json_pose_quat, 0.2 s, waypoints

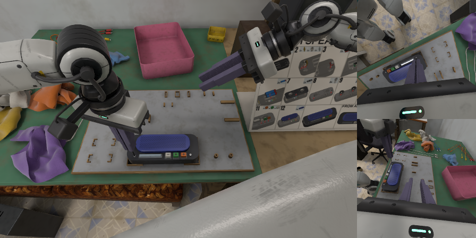R 454 -221 186, 31 71 -63, 93 -38 3, 26. L 375 19 115, 0 0 -100, 61 79 0, 2. Base. Head -21 54. Camera 138 -26 513, 55 -21 -81, -35 -94 0
{"right": {"position": [0.454, -0.221, 0.186], "rotation": [0.227, -0.745, -0.510, -0.366], "gripper": 0.026}, "left": {"position": [0.375, 0.019, 0.115], "rotation": [0.001, 0.321, 0.947, -0.001], "gripper": 0.002}, "base": [0.000, 0.000, 0.000], "head": [-0.360, 0.945]}

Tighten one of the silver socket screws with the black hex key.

{"left": {"position": [0.376, 0.019, 0.115], "rotation": [0.000, 0.426, 0.905, -0.001], "gripper": 0.000}, "head": [-0.361, 0.944]}
